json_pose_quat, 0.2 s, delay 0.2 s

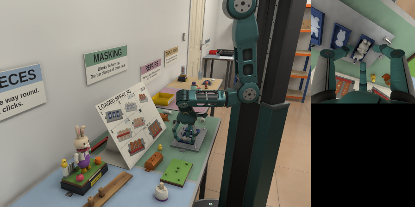R 184 -140 38, 0 0 -100, 78 63 0, 56, tips 0 -36 153, 32 18 152, -31 18 153. Base. Camera 757 688 601, -41 -84 -36, -90 44 0
{"arm": {"position": [0.184, -0.140, 0.038], "rotation": [0.001, -0.429, -0.903, 0.002], "gripper": 0.056, "thumb": [0.000, -0.036, 0.153], "index": [0.032, 0.018, 0.152], "middle": [-0.031, 0.018, 0.153]}, "base": [0.000, 0.000, 0.000]}

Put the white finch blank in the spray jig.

{"arm": {"position": [0.178, -0.158, 0.082], "rotation": [-0.037, -0.524, -0.851, -0.007], "middle": [-0.031, 0.017, 0.152]}, "base": [0.000, 0.000, 0.001]}
